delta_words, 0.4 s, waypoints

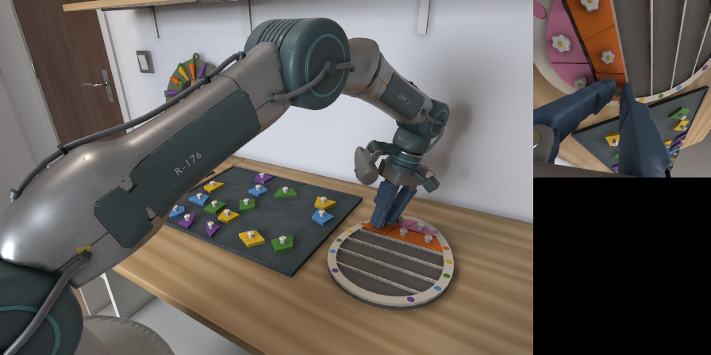R 222 459 691, -29 96 -4, -87 -28 -40, 12. Base. Camera 496, -3 43 90, 100 7 0

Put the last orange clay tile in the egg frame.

R left 3 down 4 tipnear 5 tipleft 1 close 4 B500500500
